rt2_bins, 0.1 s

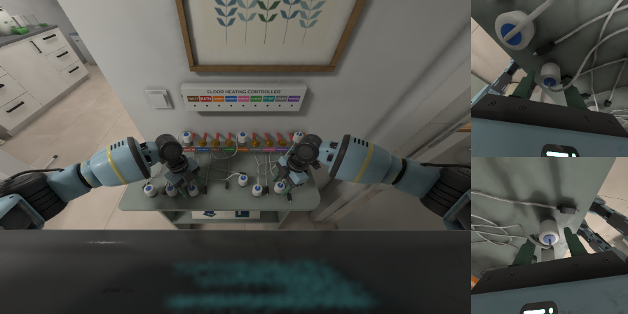R 417 -177 45, -11 24 -96, -93 -38 1, 56. L 403 169 45, -18 -19 -96, 73 -68 -1, 56. Base. Head 0 51. Camera 107 0 605, 63 0 -77, 0 -100 0

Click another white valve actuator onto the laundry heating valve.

0 128 128 125 128 128 128 217 128 128 125 128 128 128 217 128 128 128 128 128
